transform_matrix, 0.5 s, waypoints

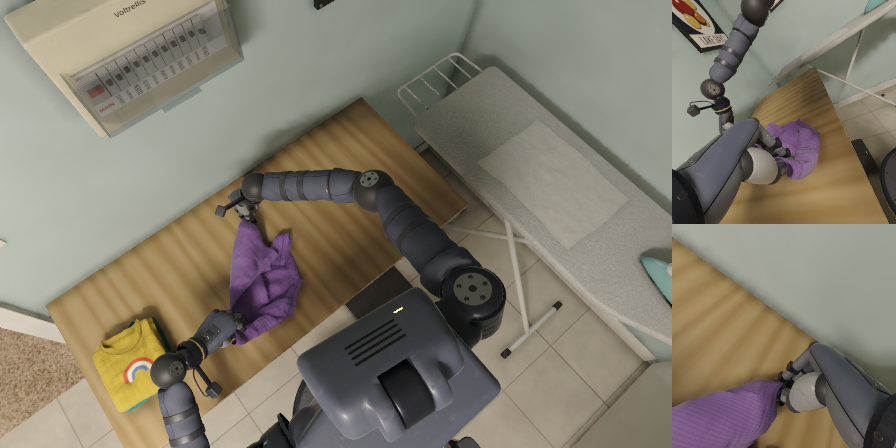R 651 -48 50, -28 12 -95, 96 7 -27, 0, tips 15 37 125, 21 51 126, 3 46 124, -13 47 122, -28 49 110. L 380 140 104, 1 -31 -95, -28 91 -30, 0, tips 13 -42 125, 22 -49 125, 6 -52 126, -13 -47 122, -27 -49 109. Base. Camera 81 70 1266, 30 -24 -92, -62 -78 0
right matrix: -0.036 0.959 -0.282 0.651 0.990 0.073 0.121 -0.048 0.137 -0.275 -0.952 0.050; gripper: 0.000; thumb: 0.015 0.037 0.125; index: 0.021 0.051 0.126; middle: 0.003 0.046 0.124; ring: -0.013 0.047 0.122; little: -0.028 0.049 0.110
left matrix: -0.960 -0.281 0.015 0.380 -0.272 0.913 -0.306 0.140 0.072 -0.297 -0.952 0.104; gripper: 0.000; thumb: 0.013 -0.042 0.125; index: 0.022 -0.049 0.125; middle: 0.006 -0.052 0.126; ring: -0.013 -0.047 0.122; little: -0.027 -0.049 0.109
base: 0.000 0.000 0.000

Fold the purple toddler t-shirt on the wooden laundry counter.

right thumb: 0.019 0.072 0.107; index: 0.019 0.029 0.116; middle: 0.005 0.039 0.120; little: -0.028 0.050 0.110
left matrix: -0.953 -0.297 0.053 0.382 -0.297 0.891 -0.343 0.158 0.054 -0.342 -0.938 0.067; thumb: 0.020 -0.076 0.106; index: 0.019 -0.029 0.115; middle: 0.005 -0.040 0.120
